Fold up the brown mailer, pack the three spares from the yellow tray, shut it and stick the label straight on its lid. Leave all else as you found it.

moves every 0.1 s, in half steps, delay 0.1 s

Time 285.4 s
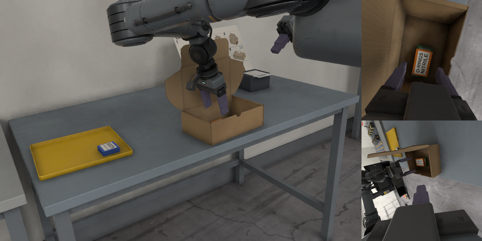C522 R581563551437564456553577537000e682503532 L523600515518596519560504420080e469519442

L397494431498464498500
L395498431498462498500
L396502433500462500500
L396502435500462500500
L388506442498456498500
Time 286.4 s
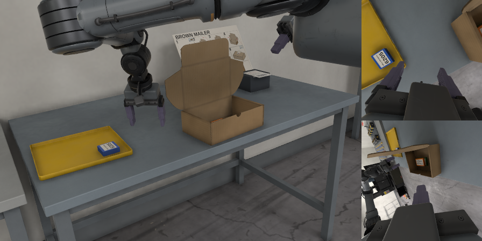C522 R581563551437564456553577537000e682503532 L466600485501596527600501491084e452515396

L407522504500442498500e502510509
L409522504500442498500e503510515
L421520503500450500500e503508515
L438514502500460500500e502506517
L467508501500478500500
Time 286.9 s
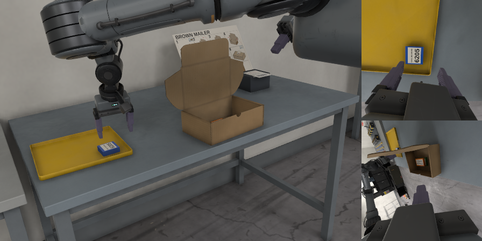C522 R581563551437564456553577537000e682503532 L441605485489597524590500544084e452517398

L490502500
hold
L500500500500500500500
L500504502
L499520506
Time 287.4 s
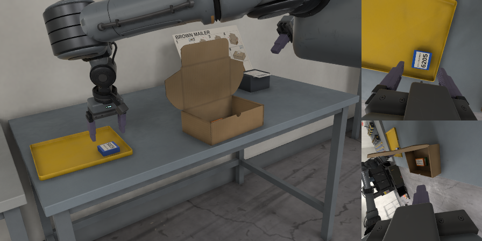C522 R581563551437564456553577537000e682503532 L436606485487597522585500552084e452517400

L498538510
L497548512
L495546511500502500497
L494540509
L494534509
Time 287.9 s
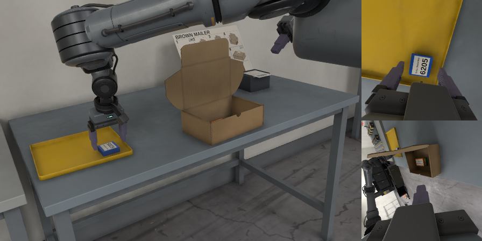C522 R581563551437564456553577537000e682503532 L435616487487597522586499552084e454522404

L497520505
L500506500500500502497
hold
L500500500500500500497
hold
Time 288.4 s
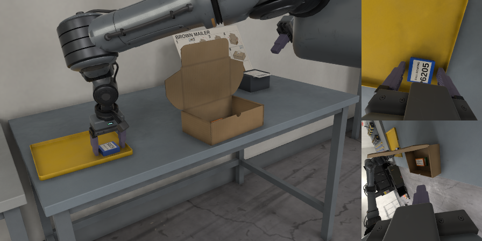C522 R581563551437564456553577537000e682503532 L435621488486597522586500552078e455524406

L500500502500500500497
hold
L500500500500500500497
hold
L500500500500500500497
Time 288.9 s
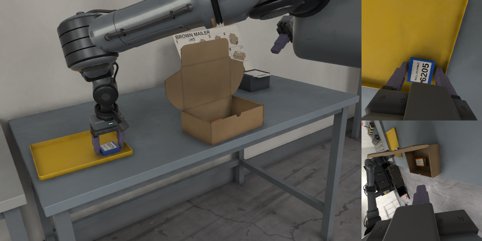C522 R581563551437564456553577537000e682504532 L434621489487597522586500552069e455524406

hold
L500500500500500500497
hold
L500500500500500500497
hold
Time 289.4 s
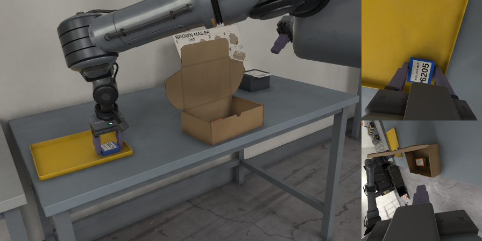C522 R581563551437564456553577537000e682504532 L434621489487597522586500552063e455524406

L500500500500500500497
hold
L500500500500500500497
hold
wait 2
L500464500
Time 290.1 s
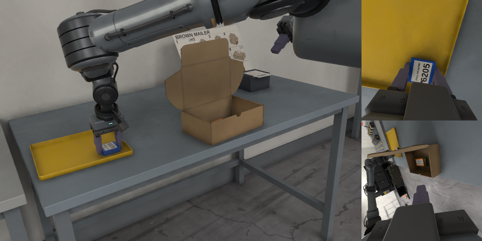C522 R581563551437564456553577537000e682504532 L434621489487597522586500552056e455524406

L504430499
L518412500502512500500e487458477
L540414497500526500500
L563442492500538502500
L582472490500550502500
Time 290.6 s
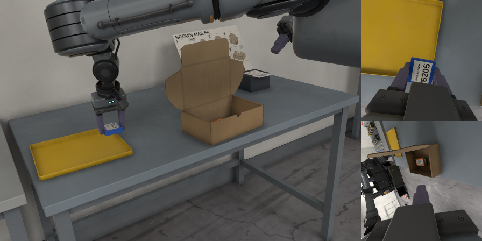C522 R581563551437564456552577537000e682503532 L441602488489596524592500540056e452517401

L590486490500556500500
L590486492500556500500
L594486494500554502500
L598488500502554502500e501496513
L609490515502554500500e503498531
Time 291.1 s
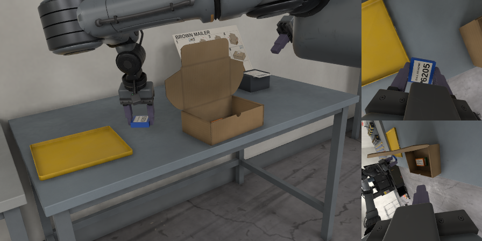C522 R581563551437564456553577537000e682503532 L466598486501596527599502488056e452515397

L616492530500550500500e509502561
L615494546500542500500e515508579
L610496560500534500500e524506596
L604498565500530500500
L604498567500528500500
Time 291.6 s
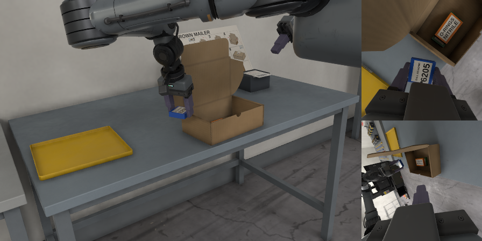C522 R581563551437564456553577537000e682503532 L497596498511596524586503449056e455516415

L603500568500526500500
L603500569502526502500
L603498569502526502500
L601500568500526500500e571492592
L598504565500526500500
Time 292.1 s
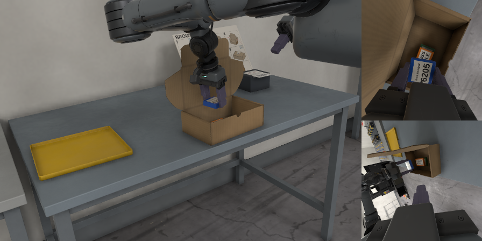C522 R581563551437564456553577537000e682503532 L526597517516597521570504429056e469518443

L591514560502524500500
L564546541502516500500
L532574522500508500500
L509582506
L500576500
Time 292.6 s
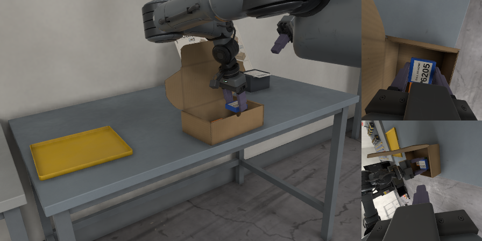C522 R581563551437564456553577537000e682503532 L544609529519597518557504418056e488522459

L498560498
L498542500
L498520502
L498506500
hold
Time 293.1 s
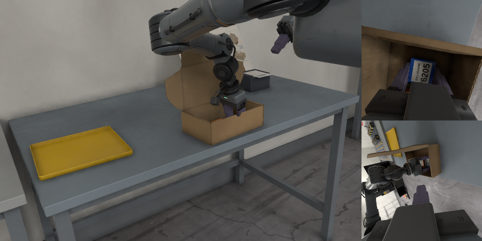C522 R581563551437564456553577537000e682503532 L544621529519597518558504418056e491529459

hold
hold
hold
L500498500500500500516
hold
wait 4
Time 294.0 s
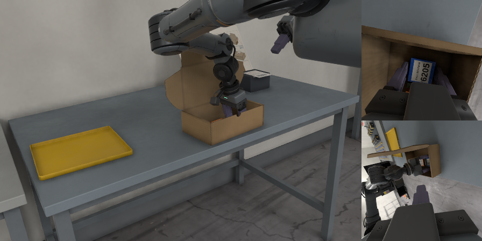C522 R581563551437564456553577537000e682503532 L544621529519596518558504418072e491529459

hold
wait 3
L500468500
L500434500e483462502
L498416502e483454504
L493412496500498500522e478454499
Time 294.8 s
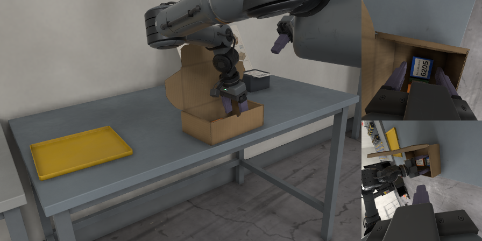C522 R581563551437564456553577537000e682503532 L543611529519596518558504419072e489525459

L472418479500492500500e457456480
L445432463498486500500
L421452449498480500500
L409468440500478500500
L406474436500476498500
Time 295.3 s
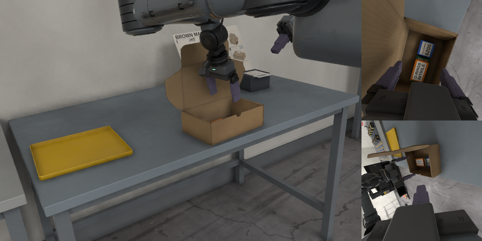C522 R581563551437564456553577537000e682503532 L530593520516596521568504426094e476516451

L403476437498476498500
L403476437498476500500
L405474438500476500500e448464412
L405474438500476500500e453454407
L403474437498476498500e463468408
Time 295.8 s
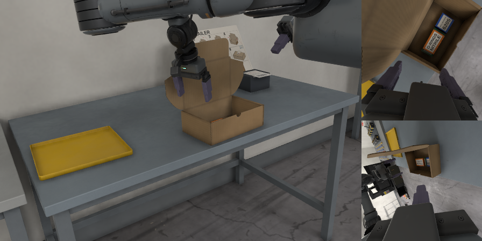C522 R581563551437564456553577537000e682504532 L503585502512596524583504444094e458511426

L405476438498476498500
L409478438498476500500
L423478450500480500500
L441484462500486500500
L468492478500492500500
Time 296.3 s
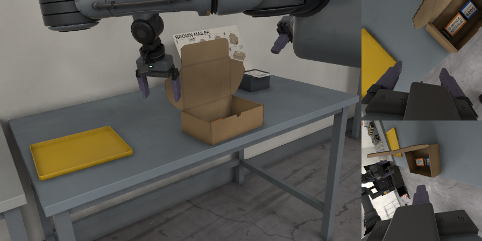C522 R581563551437564456553577537000e682503532 L479579486508596526593503463094e451505400

hold
hold
hold
B500500501
B499495510
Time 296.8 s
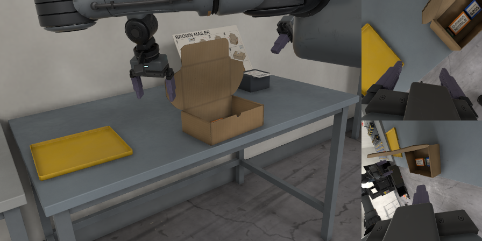C522 R581563551437564456553577537000e682503532 L477578484507596526594503465094e451505396

B497486526
B496477543
B495471555
B495468561
B495468560
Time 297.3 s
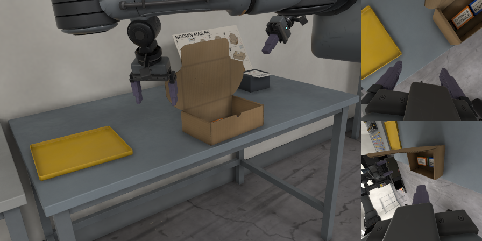C522 R572563553444564447547577544000e676503545 L479578471503596527598503479094e463505383

B496473552
B497480538
B499489520
hold
hold
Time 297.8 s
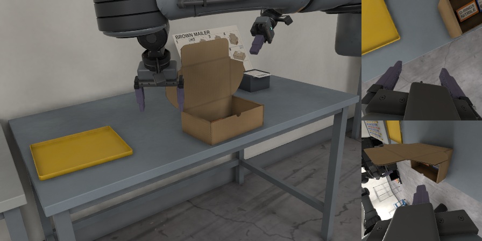C522 R562563553453564440540577551000e665503564 L482578459499596527600503494094e482505367

hold
hold
hold
L493500524515508490500
L487498548531518478500
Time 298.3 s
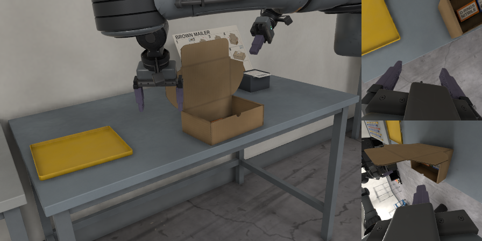C522 R562563553453564440540577550000e665503563 L482578460501596529600502492094e482505368

L481494558538524473500
R497494501500502500500 L479492566543526472500
R484468505500510500500 L479492571547526469500
R466438508500518500500 L478490568547526469500
R453414510500524500500 L477488565547526469500
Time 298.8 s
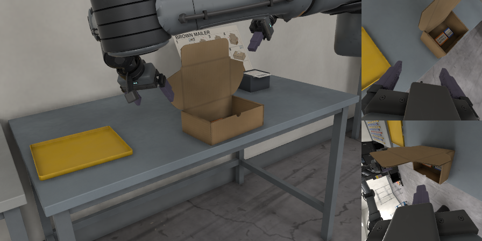C522 R560559554450564442543577548000e665503563 L476577477534574558593483467094e482511367

R442404509500528500500 L477488565545526468500
R432418499500526500500 L481488567544526470500
R424442487500520500500 L486488570544526470500
R426476477500512500500e453488510 L495488578542524471500
R432500471 L508488585538520473500e533532645
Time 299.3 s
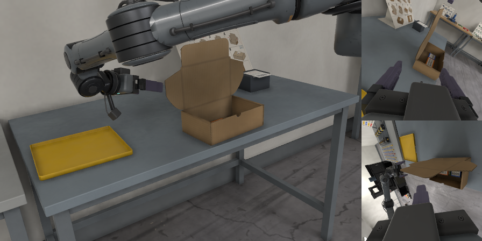C522 R542538552438565455552576538000e660499564 L471573496567530568574480436094e481520392

R441510469501502503500 L515490575531516478500e545538624
R449514472 L514494556523512483500e556542612
R461512476 L510496543516508488500e561542596
R479506488500500500500 L508498523507504495500
L502500505
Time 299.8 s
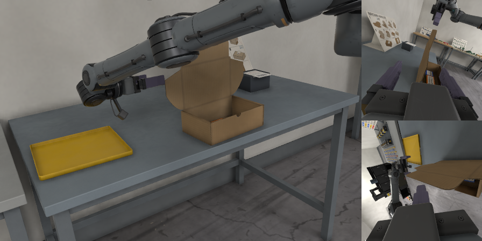C522 R528541545437564456552577537000e647499566 L475571513578504562562486423094e494530427

hold
hold
hold
hold
R500500500
